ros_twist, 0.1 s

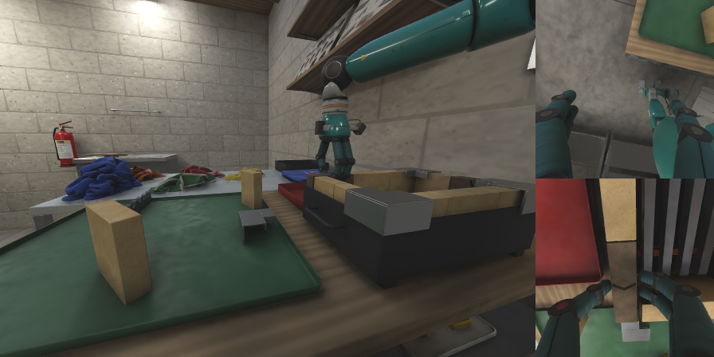R 518 -375 125, 0 0 -100, -98 20 0, 35, tips 0 -26 145, 12 26 147, -12 25 146. L 301 364 303, 0 0 -100, 0 -100 0, 126, tips 0 75 145, 12 -74 147, -12 -74 147. Base. Head -26 12. Camera 188 -40 209, 88 -43 -20, -43 -90 0

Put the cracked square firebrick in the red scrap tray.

right_twist: {linear: {x: 0.000, y: 0.000, z: 0.000}, angular: {x: 0.00, y: 0.00, z: 0.00}}
right_gripper: {position: 0.027}
right_thumb: {thumb_x: 0.000, thumb_y: 0.026, thumb_z: 0.004}
right_index: {index_x: 0.000, index_y: -0.025, index_z: 0.004}
right_middle: {middle_x: 0.000, middle_y: -0.026, middle_z: 0.000}
left_twist: {linear: {x: 0.000, y: 0.000, z: 0.000}, angular: {x: 0.00, y: 0.00, z: 0.00}}
left_gripper: {position: 0.126}
left_thumb: {thumb_x: 0.000, thumb_y: 0.000, thumb_z: 0.000}
left_index: {index_x: 0.000, index_y: 0.000, index_z: 0.000}
left_middle: {middle_x: 0.000, middle_y: 0.000, middle_z: 0.000}
cmd_vel: {linear: {x: 0.000, y: 0.000}, angular: {z: 0.00}}
head: {pan: 0.00, tilt: 0.00}
